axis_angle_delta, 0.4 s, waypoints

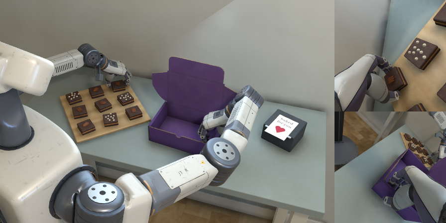R 640 -131 876, 0 0 -100, -47 88 0, 22, tips 15 28 125, 21 65 125, 4 65 125, -13 65 121, -27 66 109. L 694 394 852, 15 22 -97, -84 55 0, 52, tips 15 -12 125, 23 -79 125, 7 -78 125, -10 -40 66, -21 -39 59. Camera -180 -611 1835, 58 48 -66, 64 -77 -1

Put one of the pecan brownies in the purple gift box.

right position: 0.0 0.0 2.9; gripper: 2.2; thumb: 0.0 0.0 0.0; index: 0.0 0.0 0.0; middle: 0.0 0.0 0.0; ring: 0.0 0.1 0.0; little: 0.0 0.2 0.0
left position: -1.0 -1.4 2.8; gripper: 4.7; thumb: 0.0 -0.3 0.0; index: 0.0 0.2 0.0; middle: 0.0 0.1 0.0; ring: 0.0 -0.1 -0.3; little: 0.0 -0.1 -0.3
